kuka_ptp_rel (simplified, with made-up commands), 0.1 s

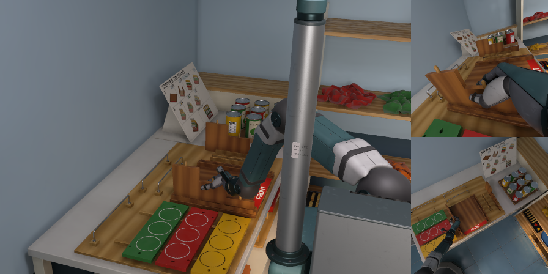R joints -46 75 80 -39 70, 540 554 89, 3 85 -53, 100 -4 -1, 6, tips 19 34 124, 20 55 125, 5 56 125. Torso joints 805. Base. Camera -913 61 969, 86 30 -41, 33 -94 1

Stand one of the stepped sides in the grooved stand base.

PTP_REL {A1 0.09, A2 0.22, A3 -0.37, A4 0.15, A5 -0.04}
GRIP(0.0)
